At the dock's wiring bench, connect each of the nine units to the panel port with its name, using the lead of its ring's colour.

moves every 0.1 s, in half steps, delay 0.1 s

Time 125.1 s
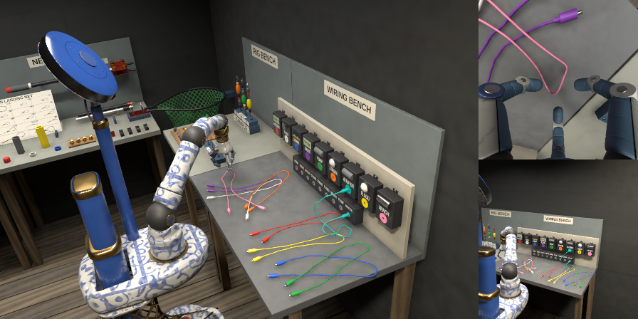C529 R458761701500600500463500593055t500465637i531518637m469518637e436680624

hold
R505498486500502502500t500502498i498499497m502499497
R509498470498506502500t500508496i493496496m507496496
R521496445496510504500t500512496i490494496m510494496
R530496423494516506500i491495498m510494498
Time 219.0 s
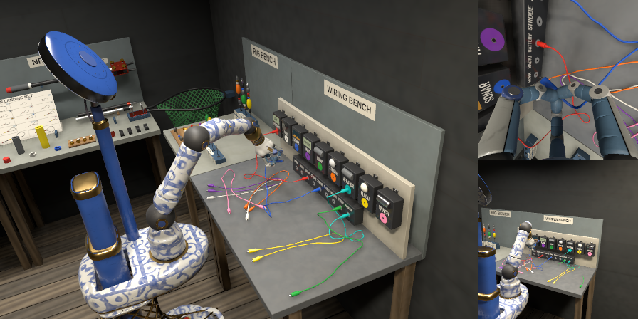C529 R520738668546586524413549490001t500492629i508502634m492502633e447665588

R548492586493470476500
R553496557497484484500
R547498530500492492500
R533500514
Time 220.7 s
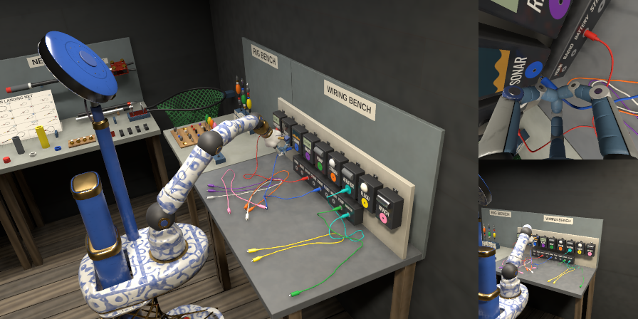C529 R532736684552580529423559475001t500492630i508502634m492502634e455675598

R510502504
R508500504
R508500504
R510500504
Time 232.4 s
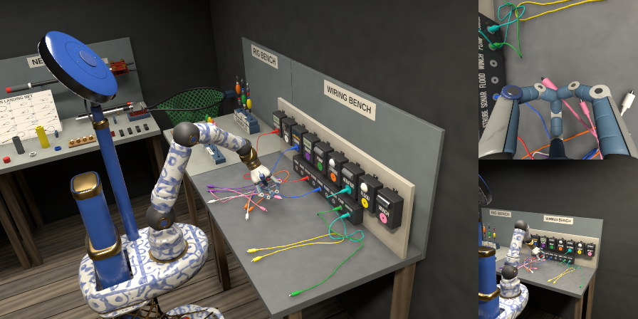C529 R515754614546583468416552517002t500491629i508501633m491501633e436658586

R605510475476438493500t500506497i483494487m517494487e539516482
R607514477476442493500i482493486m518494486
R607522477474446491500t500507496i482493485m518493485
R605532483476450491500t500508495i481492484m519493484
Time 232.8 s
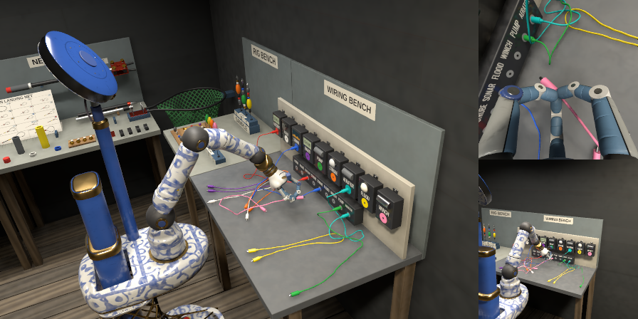C529 R541757608561576478422553466001t500491629i508501633m492501633e447663582

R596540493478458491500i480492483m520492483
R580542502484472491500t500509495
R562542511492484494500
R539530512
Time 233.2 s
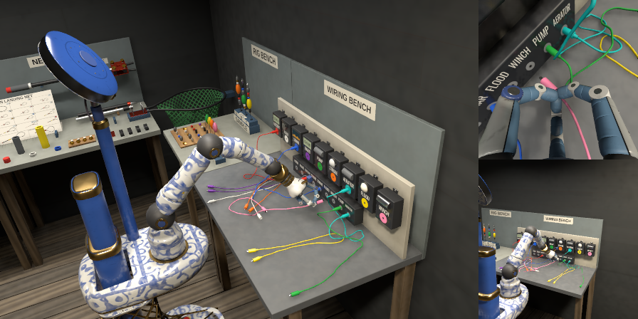C529 R558765608569571484435551444001t500491630i508501634m492501634e458673584

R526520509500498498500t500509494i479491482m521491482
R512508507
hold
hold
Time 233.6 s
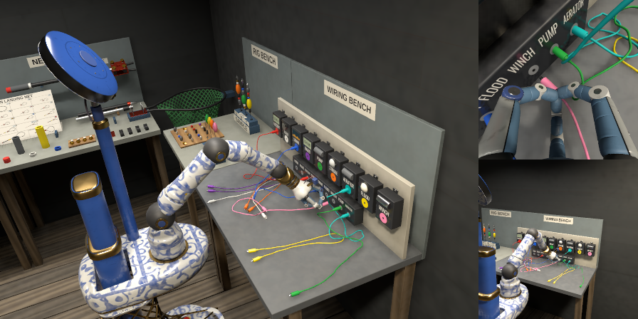C529 R561767609569570484435551443001t500491630i508501634m492501634e461676585

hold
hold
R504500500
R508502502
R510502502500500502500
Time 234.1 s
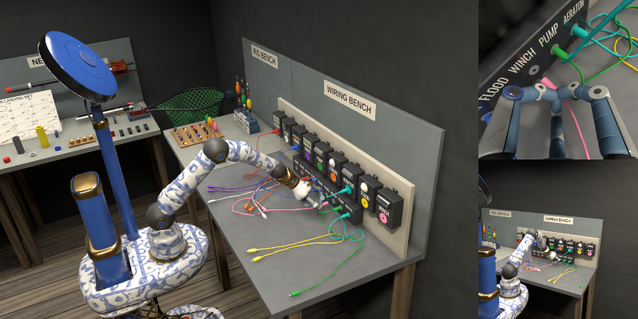C529 R562767609569570484436551443001t500491630i508501634m492501634e461676585

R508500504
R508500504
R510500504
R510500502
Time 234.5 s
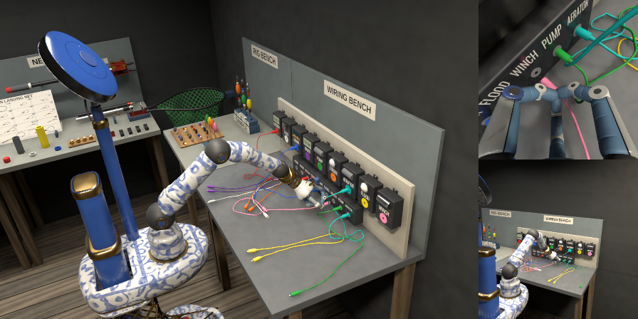C529 R564768610569571484435550443001t500491630i508501634m492501634e463678585

R508500502500502500500
R508500502
R508500504
R510498504
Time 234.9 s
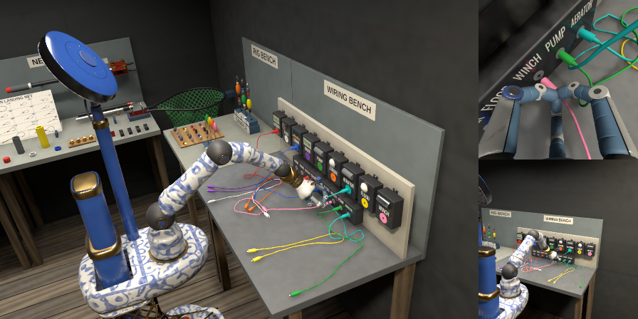C529 R566768610568571484434550444001t500491630i508501634m492501634e464679586

R510498504
R510500504t500509494
R512500505
R514500505
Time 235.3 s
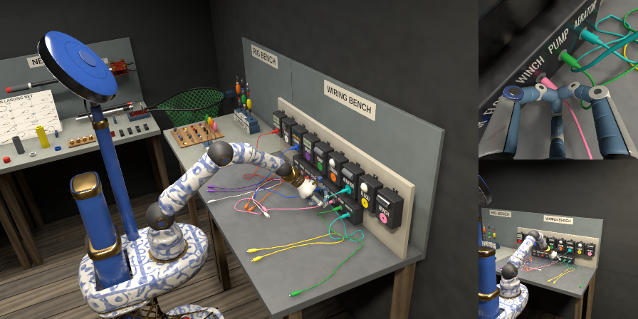C529 R567768611568571483434550444000t500492630i508502634m492502634e465680586

R514500505m522490481
R516500507i479489481
R518500507
R520500507
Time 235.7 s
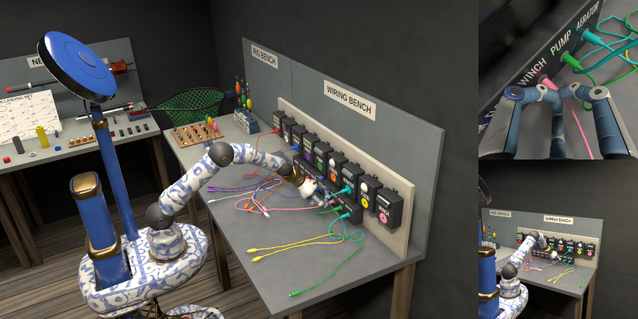C529 R568768611568571483434550444000t500494629i508504634m492503634e466682586

R520502507
R520502507
R524502509500498500500t500507495
R526504509
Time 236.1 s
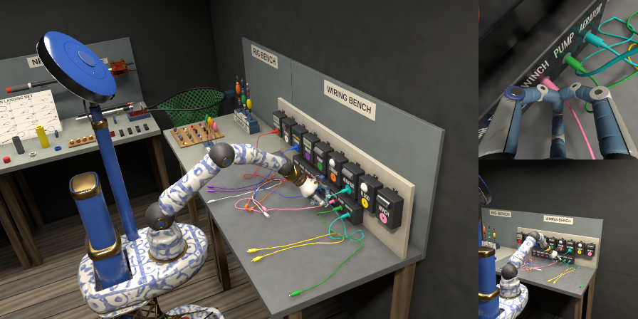C529 R569767612568571483434550444000t500494629i508505634m492504634e466682586

R502504500
hold
hold
hold
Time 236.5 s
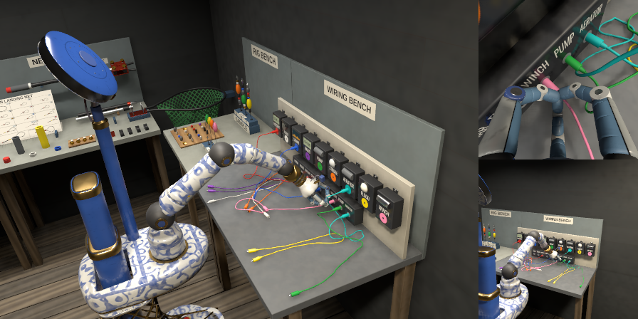C529 R569767612568571484435550443000t500494629i508504634m492503634e466681586

hold
hold
R502504500
R498504498
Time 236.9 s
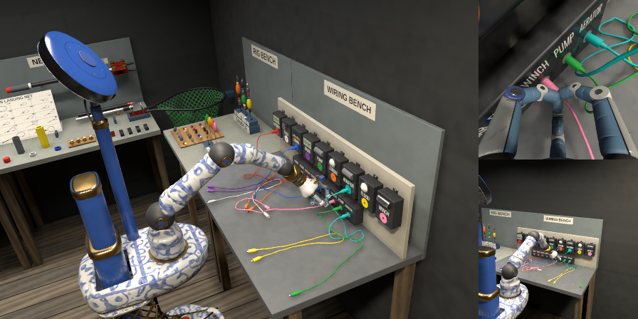C529 R569767612569571484435550443000t500493629i508504634m492503634e466681586

R496502498
R494502498i478489481
R494502498
R494500498t500510493
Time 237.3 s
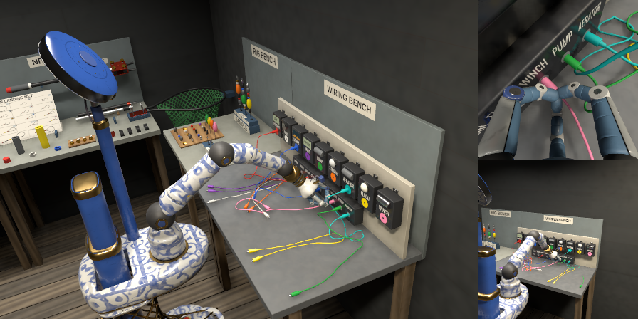C529 R568767611569571484435550443000t500492630i508501635m492501635e465681586

hold
hold
R500498500
hold
hold
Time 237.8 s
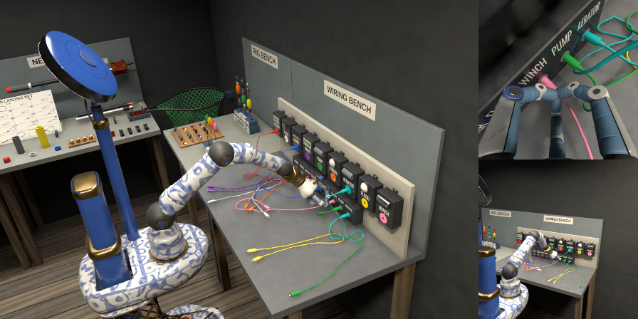C529 R568767611568571484435550443000t500492631i508501635m492501635e465681586

hold
Rm522491480
Rt500508494i482493483m518493483
Rt500500499i493499492m507499492
Rt500492501i505506497m495506497
Rt500491502i508508498m492508498
Ri509509499m492509499
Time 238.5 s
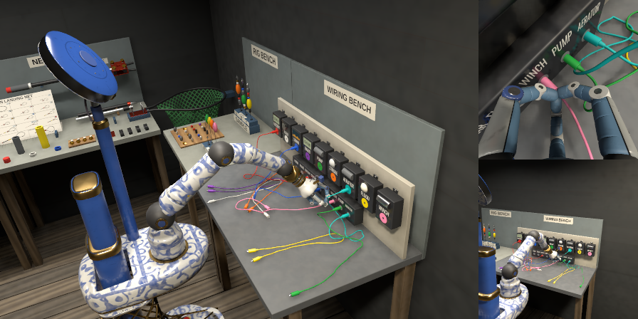C529 R568767611568571484435550443002t500490630i508502633m491501633e465681586

Rt500495502i506505501m494505501
Ri502501500m498502500
Rt500497501
Rt500499500i500499500
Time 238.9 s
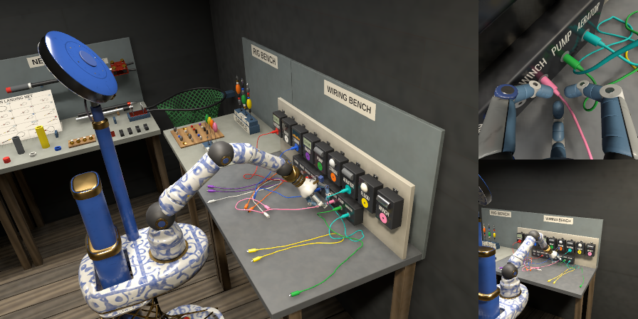C529 R568767611569571484435550443021t500482633i516509632m484509632e465680586

hold
Rt500501500
hold
R492496500
R480488499
R460476496504506500500
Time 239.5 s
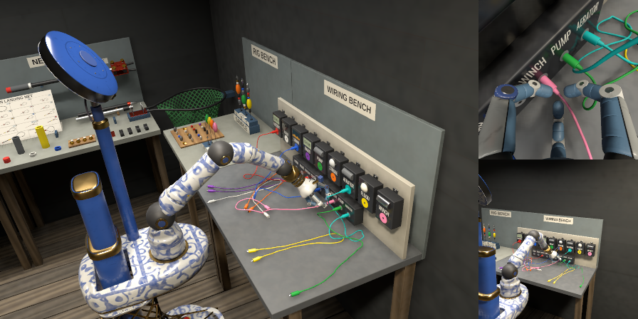C529 R567767611568571484435550443021t500482633i516509632m484509632e465680586

R442466491512514503500
R433468479526528509500
R430476465539546514500
R434484457547560516500
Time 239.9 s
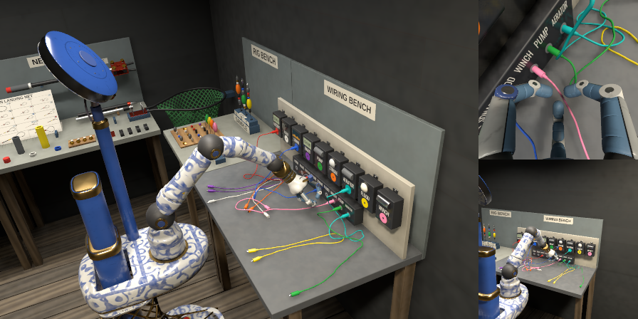C529 R552760607562577484423555467021t500482633i516509632m484509632e455669581

R438488455547566518500
R444494457543568520500
R448496457541572520500
R450496460537576520500
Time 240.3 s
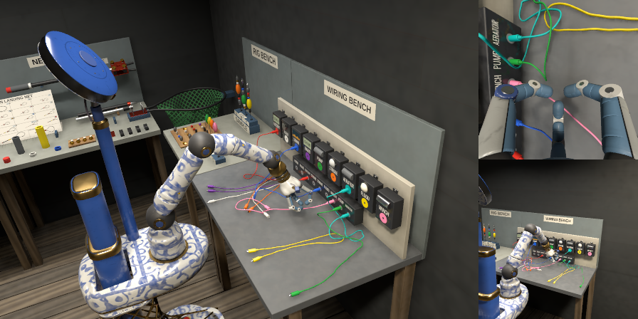C529 R539759597544589485415546526021t500482633i516509632m484509632e449663574

R452496460533576520500
R454496462529576519500
R454496460525578519500
R456498460519580521500
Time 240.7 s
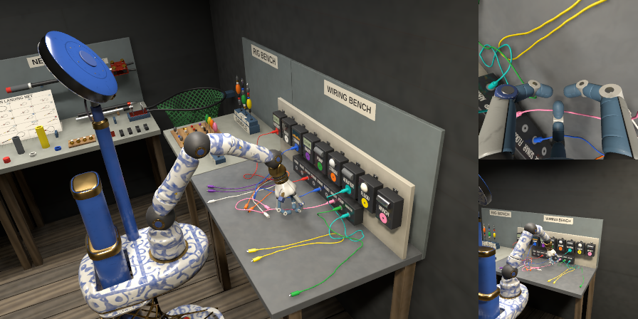C529 R530759590526596486436528571021t500482633i516509632m484509632e447662571

R456498460515582521500
R456500462511582521500
R456498462507582520500
R456500462503584522500
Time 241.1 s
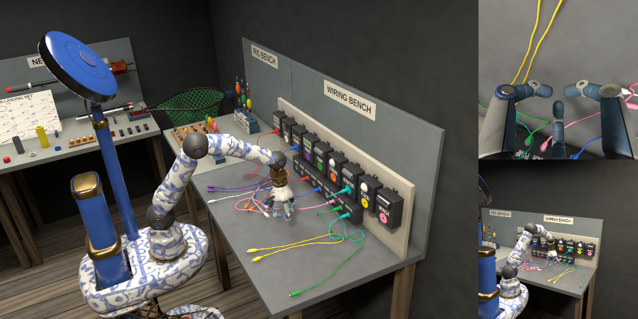C529 R519758581504599487486513598021t500482633i516509632m484509632e446661570

R454500462499582522500
R452500462493582522500
R454500460489580521500
R452502458485580523500
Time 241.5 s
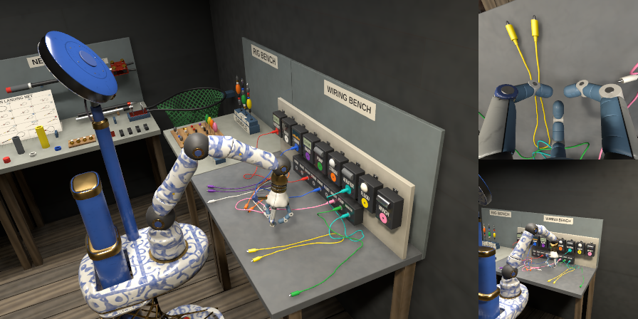C529 R507758572479597489549520585021t500482633i516509632m484509632e448662569

R450504456481578523500
R448508455477574523500
R446512453473572523500
R452522458473564521500
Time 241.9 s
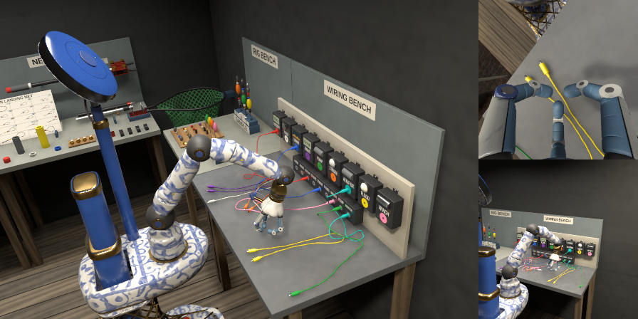C529 R495760563458591492581541542021t500482633i516509632m484509632e450664568

R460536466473554519500
R475540479481536513500
R490532492492516506500
R498520498496504502500
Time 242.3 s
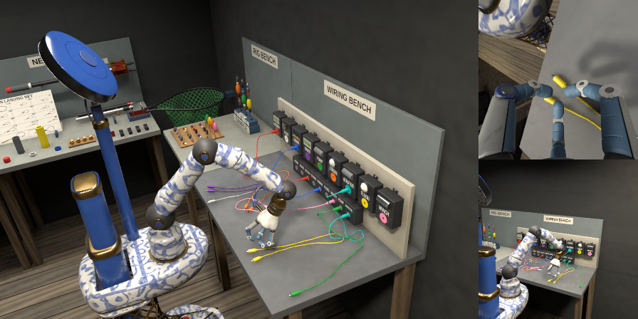C529 R489766558448585493584552512021t500482633i516509632m484509632e454667568

hold
R500500500500500500500
hold
R500500500
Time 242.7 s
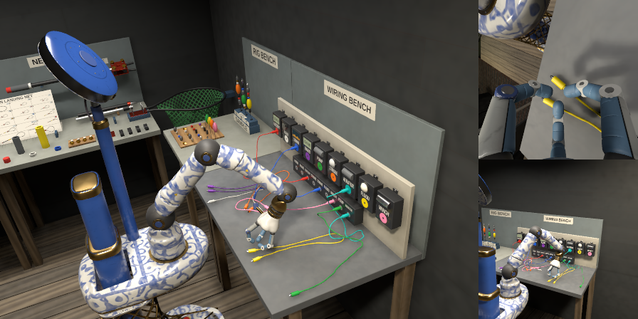C529 R489768558447585493584553511021t500482633i516509632m484509632e456668568

R498506500
R496512500
R494520500
R494528500
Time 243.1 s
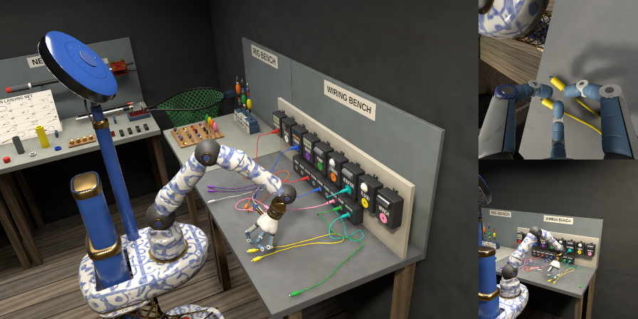C529 R489770558447585493584553511021t500482633i516509632m484509632e456669568

R496530500
R500526500
R500518500
R500512500
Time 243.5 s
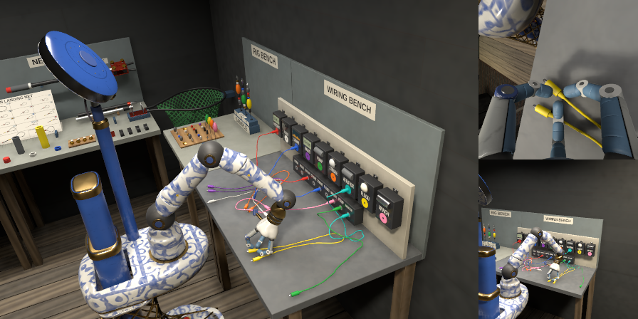C529 R488776558447585493584553511020t500482633i516509632m484509632e459671568

Rm500500501
hold
hold
Rt500499500i497499500m503499500
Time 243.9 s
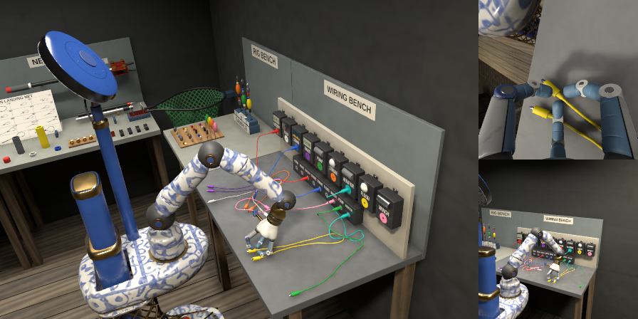C529 R488776558448585493584553511020t500482632i516508632m484508632e459671568

Ri496499500m504498500
Rm504498500
R498504500i496499500m504498500
Ri496498500m504498500
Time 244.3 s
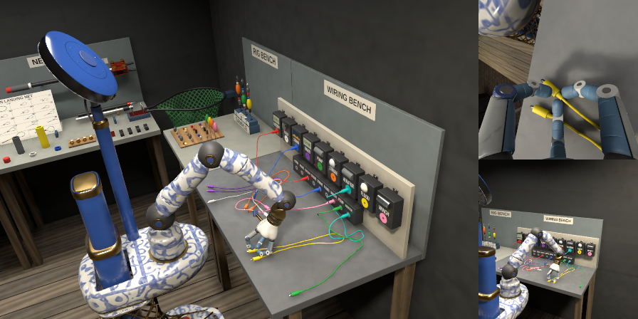C529 R488776558448585493584553511016t500481632i513507632m488506632e459671568

Ri496498501m504498501
Ri496498501m504498501
Ri496498500m500501500
Rt500501500i498500499m502500499
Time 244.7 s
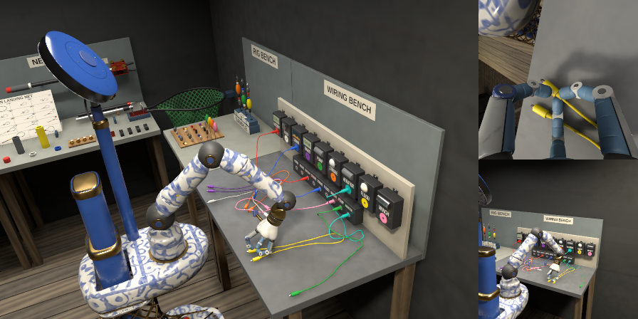C529 R488777558448585493584553511011t500480632i509505633m490505633e459671568

Rt500504499i495498496m506497496
hold
Rt500504499
hold
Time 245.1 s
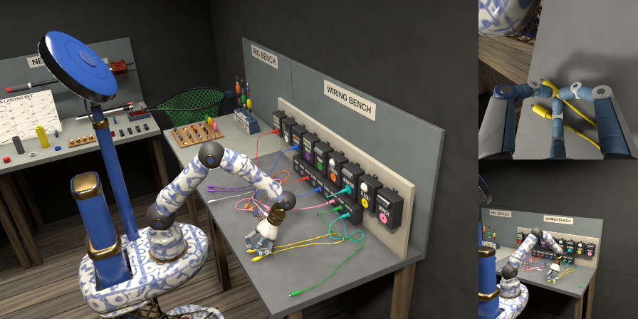C529 R488777558447585493584553511009t500482631i509504633m491504633e459671568

hold
hold
R500490500
R500476502500502500500
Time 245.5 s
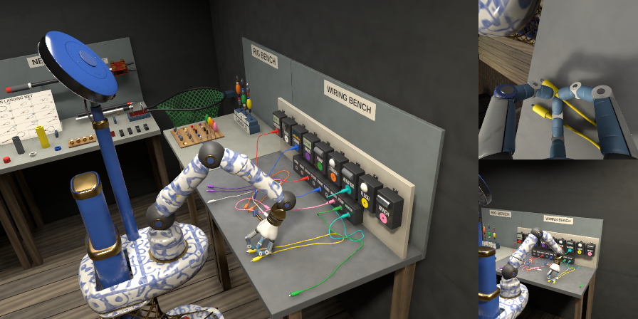C529 R488776558447585493584553511008t500484631i509504632m491504633e459671568

R508452506496512494500t500502500i494498497m507498496
R517434515491524488500t500502500i493498496m507498496
R530432532485542483500t500503499i492497495m508497495
R544440546483558477500t500503499i491497495m509497495
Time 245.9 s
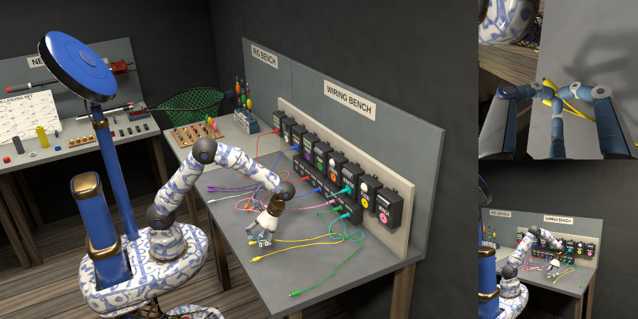C529 R492764561454588496588546492006t500486630i509503633m491503633e452666570

R549456554483568475500t500503499i490496494m510496494
R551468557485572475500t500503499i489496493m511496493
R551478557489576475500t500503499i488496492m512496492
R549484556493576478500t500503499i487496492m513496491
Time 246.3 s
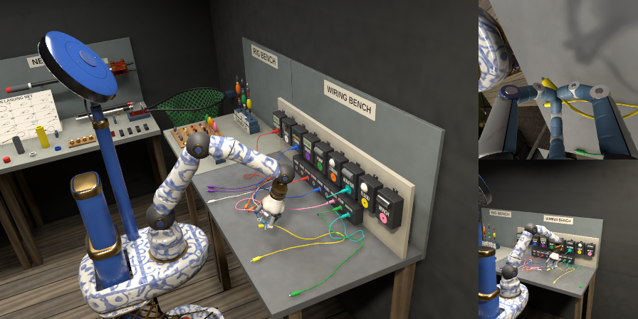C529 R504757573471596505577526442003t500489629i509501633m491501633e448662574

R547488554497578480500t500503499i487496491m514496491
R548492552501578480500t500504499i486496490m515496490
R548494552505580482500t500504498i485495489m516495489
R546496552509578484500t500505498i484495488m516495488
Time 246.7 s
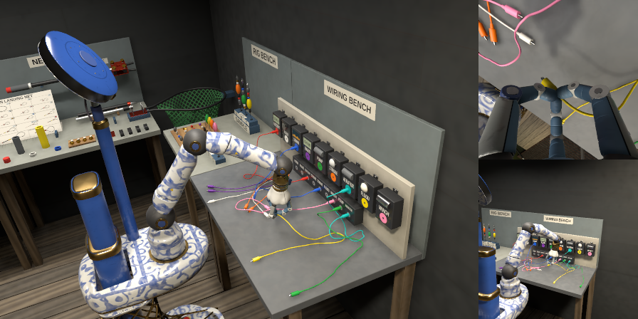C529 R513755584489598514542518411002t500490629i508501633m492501633e446661577

R548498552513578487500t500505497i483494487m517494487
R548500550515578489500t500506497i482494487m518494486
R548502550518578491500i482493486
R548504550524578491500t500507496i481493485m519493485
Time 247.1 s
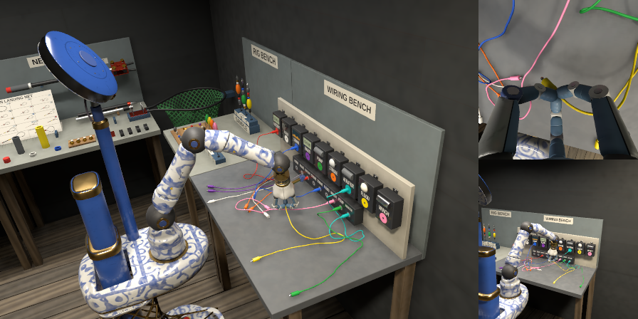C529 R526754597511596525481527405001t500490630i508501634m492501634e444661581

R550506552528576493500i480493484m520492484
R552510553530574495500t500508495i480492483m521492483
R555516553534572498500t500509495i479492482m522492482
R556522551538568498500t500509494m522491481
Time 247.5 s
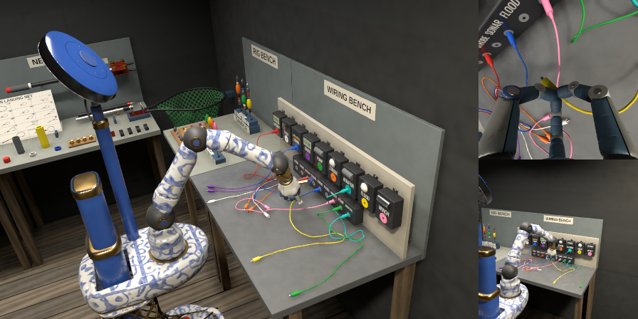C529 R537756609530589534437546437001t500491630i508501634m492501634e446663585

R560530551538564500500t500509494i478492481
R560538547536556500500i478491481
R556542537528538499500e544534500
R549540524518522499500e542536498
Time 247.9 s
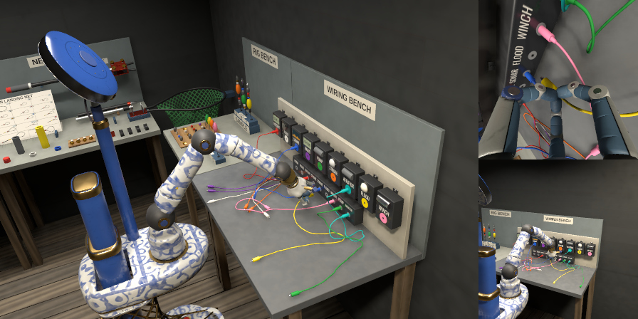C529 R550763619545580540420556479001t500491630i508501634m492501634e454669587

R535530516508510498500e532528502
R521518511e520520503
R510508504t500508495i480492483m521492483
Rt500506497i483494487m518494487
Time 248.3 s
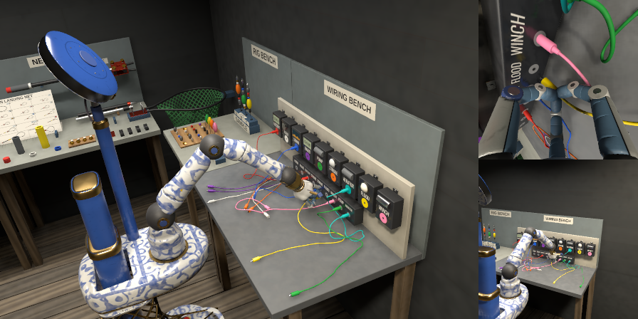C529 R556767622547578541419557484001t500491630i508501634m492501634e458674588

hold
R500500498i482494486m518494486
hold
hold
hold
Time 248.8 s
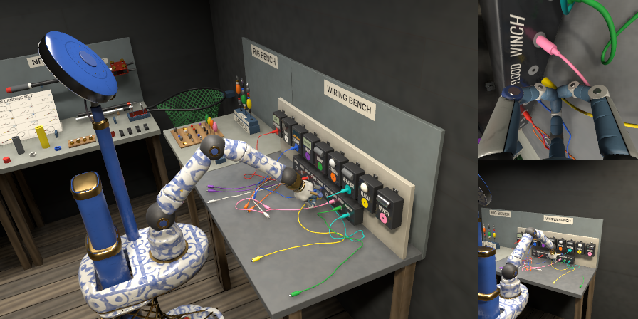C529 R556767621547578541419557484001t500491631i508501635m492501635e458674588

R504500502
R508500504
R510500504
R510498504
R510500504
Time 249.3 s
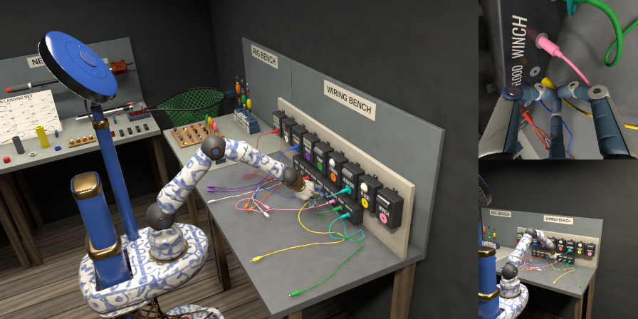C529 R557767622547578541419557484001t500491631i508501635m492501635e459675588

R510500504
R508498504
R508498504
R510500504
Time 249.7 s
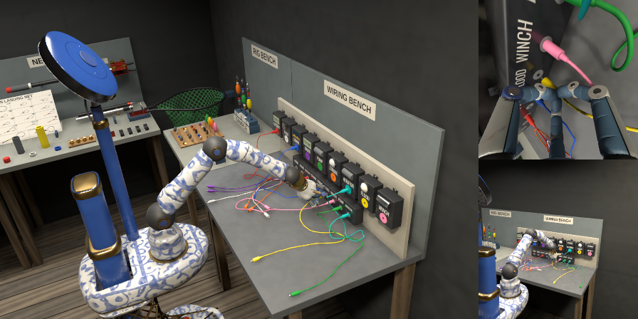C529 R559767623547578541419557484001t500491631i508501635m492501635e460677590

R510500502
R508500502
R508498502
R510498504t500507495i481493485m519493485
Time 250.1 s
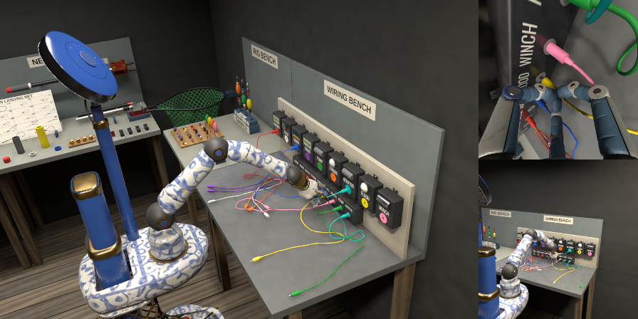C529 R561768624547578541419557484001t500491631i508501635m492501635e461678590

R512500505t500508494i480492483m520492483
R512502507t500509494i478491481m522491481
R514500507t500509493i477490480m523490480
R516500507t500509493
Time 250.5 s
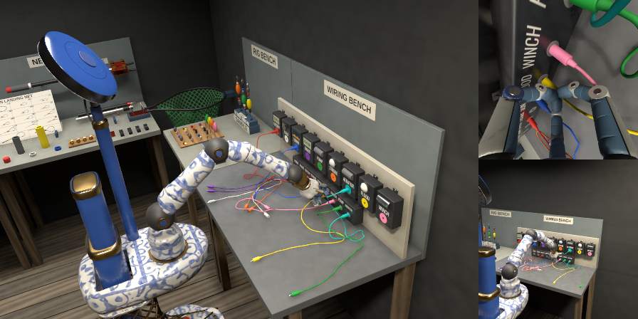C529 R562767624547578541419557484000t500492630i508502635m492502635e462679591

R514502505
R516502507
R518502507
R522502509
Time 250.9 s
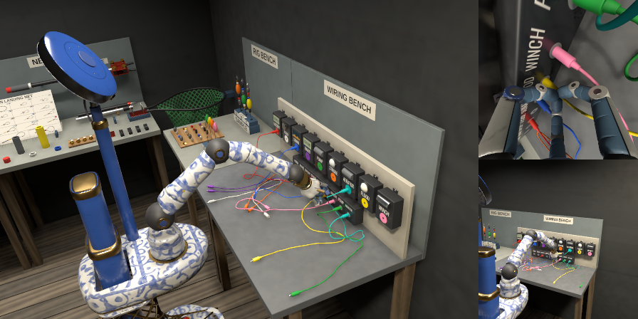C529 R563767624547578541419557484000t500493630i508502635m492502635e463680591

R523502511
R502504502500500500500t500508494
hold
hold
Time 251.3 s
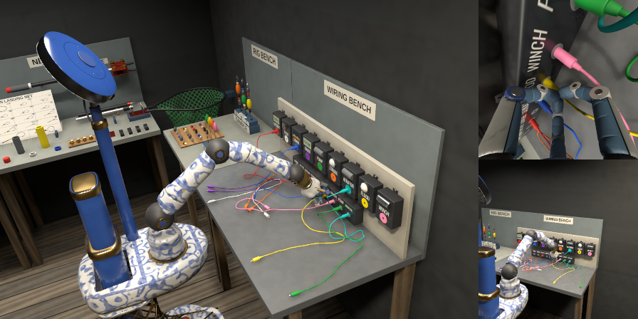C529 R563767624547578541419557484000t500493630i508502635m492502635e463680591

hold
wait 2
R502502502
R496502500
R494502498
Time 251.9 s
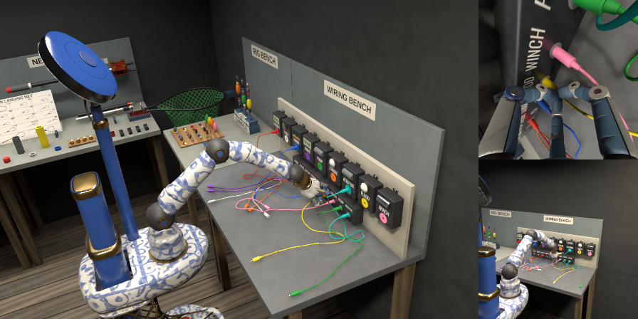C529 R563767624547578541419557484000t500492631i508502635m492502635e462679591

R492502498t500508494i478491482m521490482
R492500498t500509493i477490480m523490480
R492500498t500511492i477490479m524490479
hold
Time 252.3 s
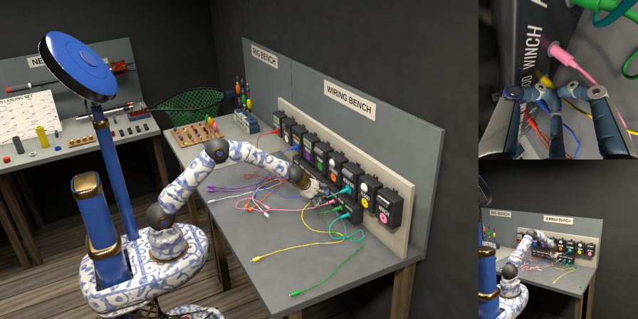C529 R562767624547578541419557484001t500491631i508500636m492500636e462679591

Ri476491479
hold
hold
Ri476491478m524491478
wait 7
Ri476490478m524490478
Rt500509493i481493483m519493483
Rt500500497i494500491m506500491
